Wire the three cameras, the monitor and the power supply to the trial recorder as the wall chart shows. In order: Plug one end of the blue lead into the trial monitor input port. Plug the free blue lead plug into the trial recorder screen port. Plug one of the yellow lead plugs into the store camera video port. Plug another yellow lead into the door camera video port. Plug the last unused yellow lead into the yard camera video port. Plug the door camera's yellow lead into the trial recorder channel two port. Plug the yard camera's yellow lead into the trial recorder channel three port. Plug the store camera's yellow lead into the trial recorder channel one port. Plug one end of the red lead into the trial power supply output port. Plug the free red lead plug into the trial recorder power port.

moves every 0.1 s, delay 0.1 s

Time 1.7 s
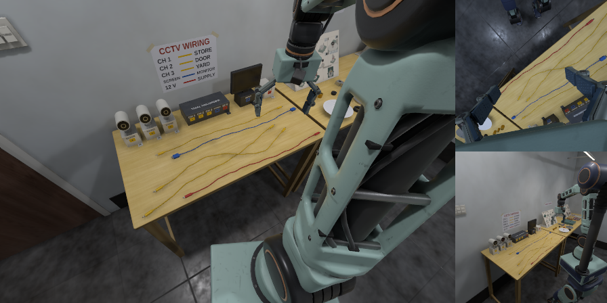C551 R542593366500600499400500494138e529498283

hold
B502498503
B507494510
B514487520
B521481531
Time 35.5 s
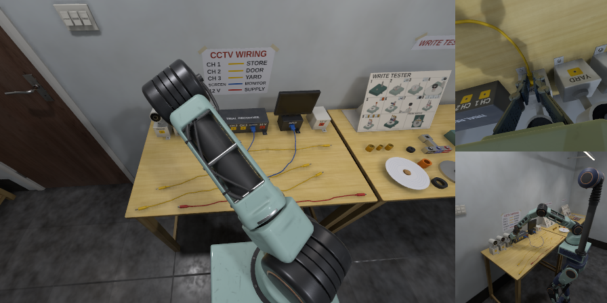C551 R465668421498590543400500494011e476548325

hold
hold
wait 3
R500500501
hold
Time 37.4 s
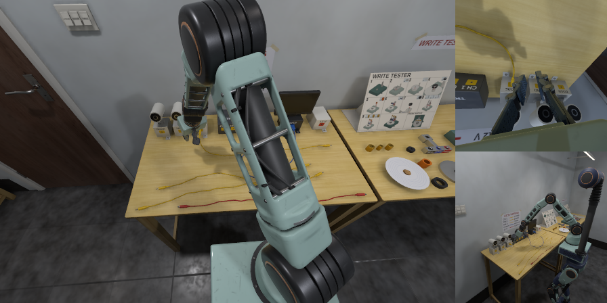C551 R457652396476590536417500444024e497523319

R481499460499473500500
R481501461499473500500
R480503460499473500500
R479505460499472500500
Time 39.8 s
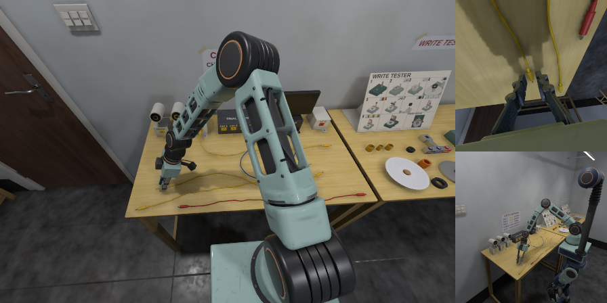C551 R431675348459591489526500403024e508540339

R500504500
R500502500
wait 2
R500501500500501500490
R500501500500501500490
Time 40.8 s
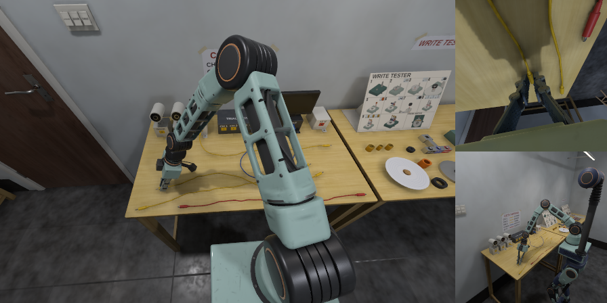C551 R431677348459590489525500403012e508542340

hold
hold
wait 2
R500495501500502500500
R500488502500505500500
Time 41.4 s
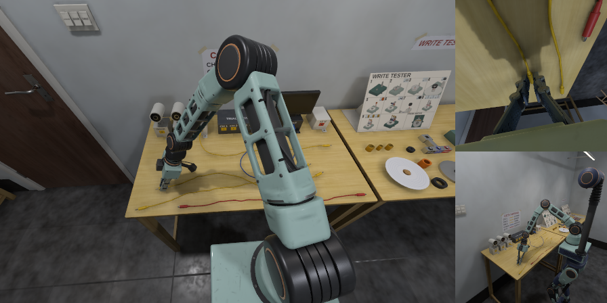C551 R431677348459590489525500403011e508542340

R498478506500512500500
R497472510500519500500
R495471516500524500500
R493475523500527500500
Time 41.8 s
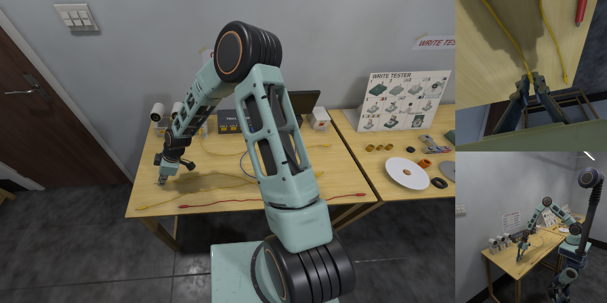C551 R431669351458590497508500400011e507534334

R491482529500527499500
R490487532500527499500
R489492534500527500500
R489496536500527500500
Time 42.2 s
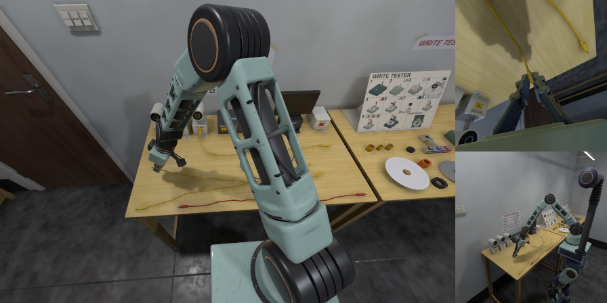C551 R427660363460591513467500406011e497526323

R490501536500527500500
R489503536501527500500
R489506536501528500500
R489507537501528500500
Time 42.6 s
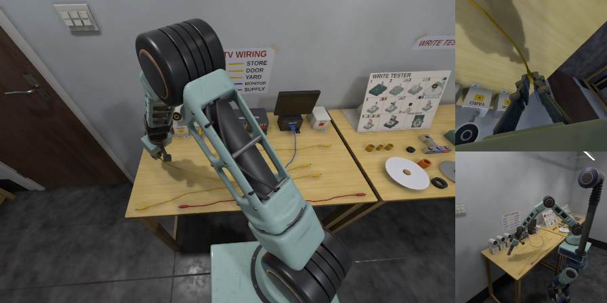C551 R423660379469591528432499427011e481530314

R490509537501527500500
R490510536501527499500
R491512536501527499500
R491512535501526500500
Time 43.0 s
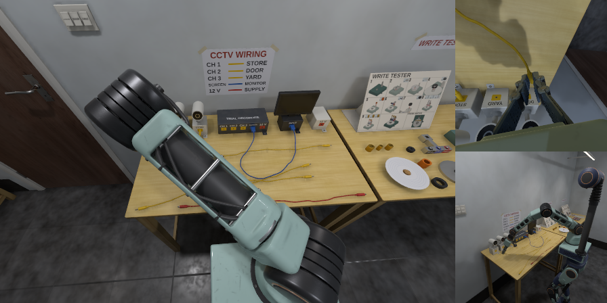C551 R418663395483591538408499461011e462545307

R493513532501522501500
R495512526501516500500
R499508516501508500500
R500504509
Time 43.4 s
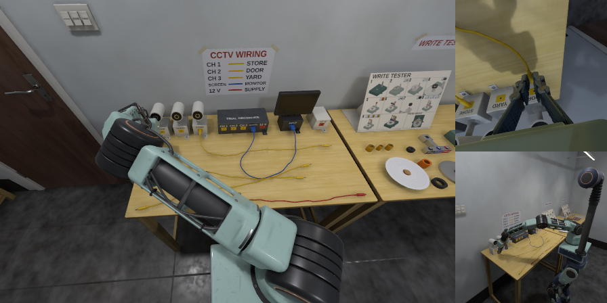C551 R415667408497591542400500492011e454567308

R500502504
hold
R500501500500501500500
hold
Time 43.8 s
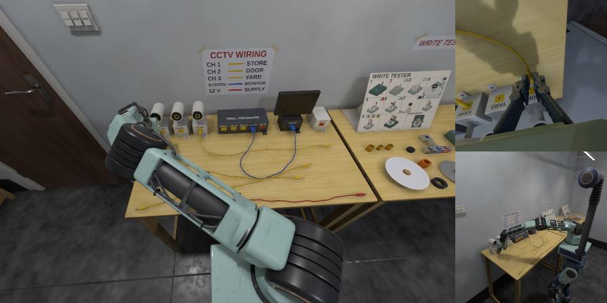C551 R415669411498590543400500495011e454570310

hold
hold
R502498504
R502497508
R502498509499501500500
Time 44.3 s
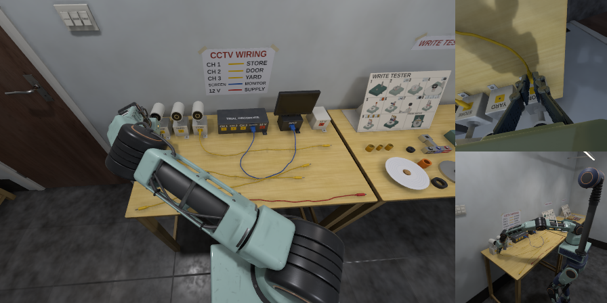C551 R415668412498590543400500496011e455570310

R500499508
R500500507
R500500507
R500500506
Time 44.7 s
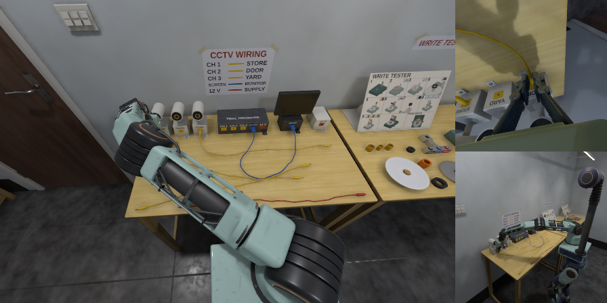C551 R415668415499591542400500496011e456573314

R499499506501500501500
hold
hold
hold
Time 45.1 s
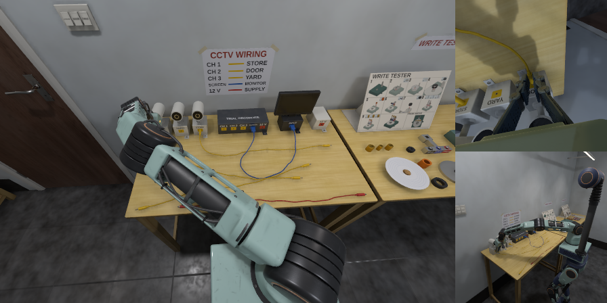C551 R415668417498591542400500496011e457574316

hold
R500499504
R500499506
R500499507
R500499508
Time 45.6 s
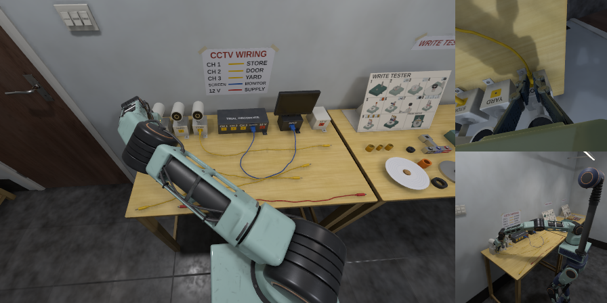C551 R415668418498591542400500496011e458575317

R500499509
R500499510
R500499510
hold
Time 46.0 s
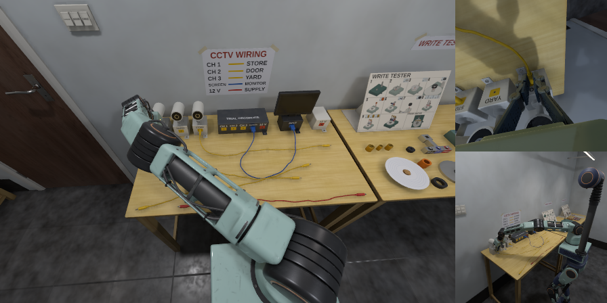C551 R415668419498591541400500496011e459577319

hold
R500499505
R501500501
R501500500
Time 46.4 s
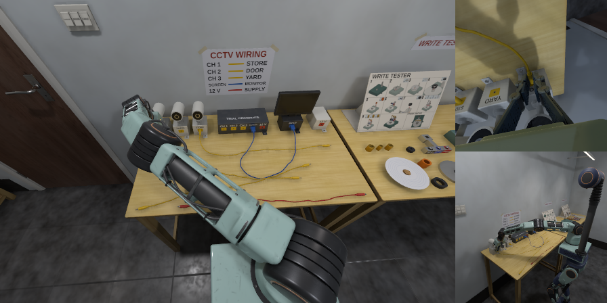C551 R415668419498591541400500496011e459577319

R501500499
hold
hold
R501499500500500499513
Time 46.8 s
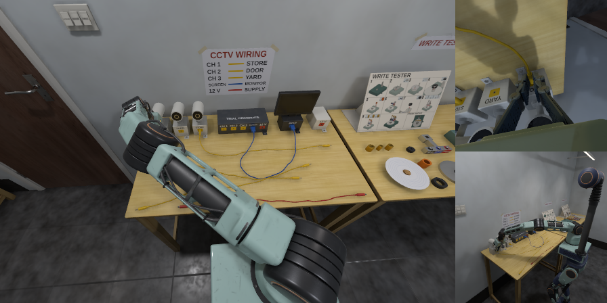C551 R415668419498591542400499496011e458575317

hold
hold
hold
hold
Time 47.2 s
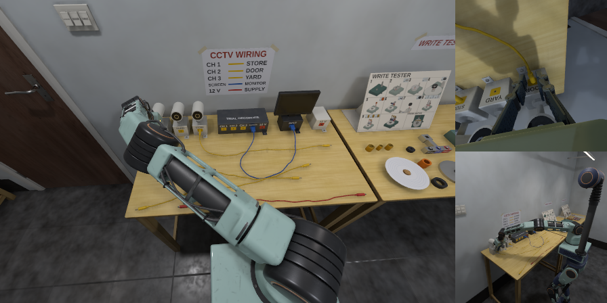C551 R415668419498591542400500496024e458576317

hold
R500495496
R500487492500498500500
R500476483500493500500e495466480
R502471473500488500500
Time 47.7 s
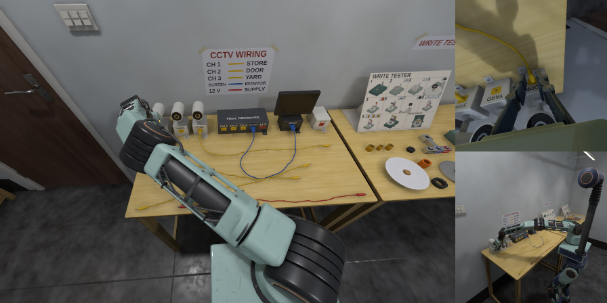C551 R415665417498590543400500495024e457572315

R502473463500481500500
R503479455500475500500
R504485451500473499500
R503490448499472499500
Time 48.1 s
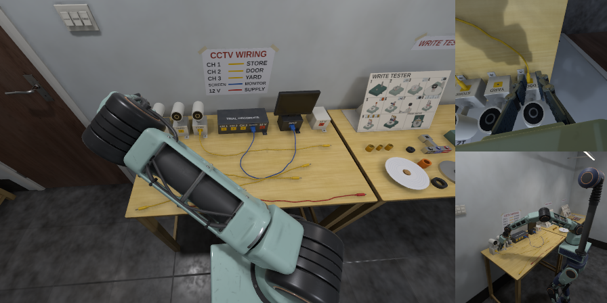C551 R416654402485590541405499468024e460547305

R503495448499472499500
R503497449499472499500
R503500449499473499500
R502502449499472499500
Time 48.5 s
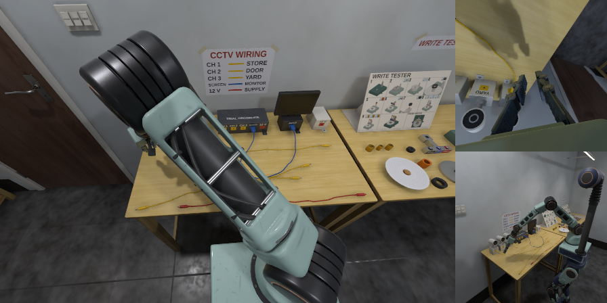C551 R416651379470590532427500431024e474528304

R502503450499472499500
R501505451499473500500
R501508449499472500500
R501511450499471500500
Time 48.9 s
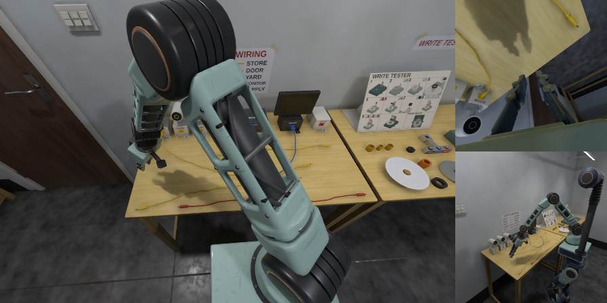C551 R417652357461590517461501408024e488521310

R500514453499472500500
R500518455499473499500
R500522461499475499500
R500524469499478500500
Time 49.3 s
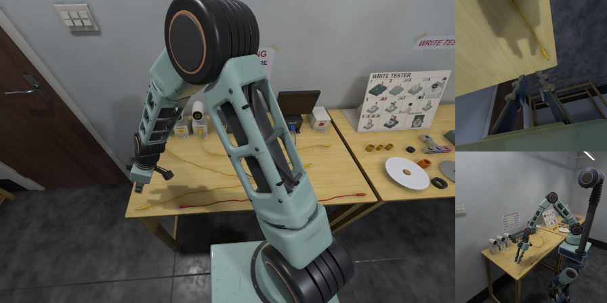C551 R417658335458591499503501400024e494523317

R500520481499485500500e497517515
R500513491499491500500e497511509
R500506496
hold
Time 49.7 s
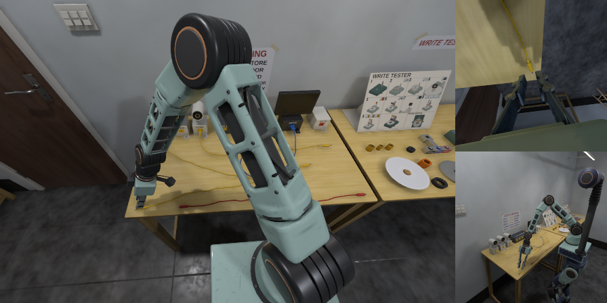C551 R417666326459591489528500404024e493530324

R500500500500500500500
R500500500
R500501500
R499507501
R497513500
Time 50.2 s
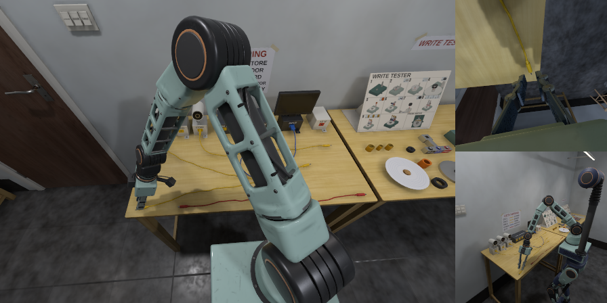C551 R417666326460591488528500404024e493530324

R497517500
R498518501
R499516501
R500512500
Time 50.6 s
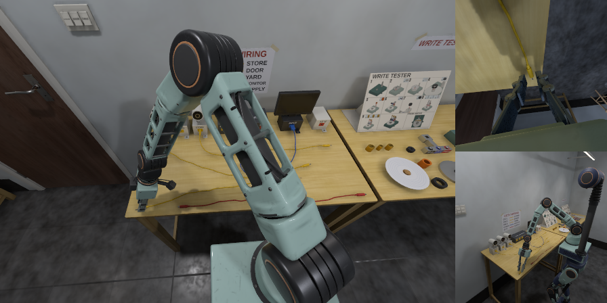C551 R416673326460591488528500404024e490536327

R500508500
R500504500
R500502500
hold
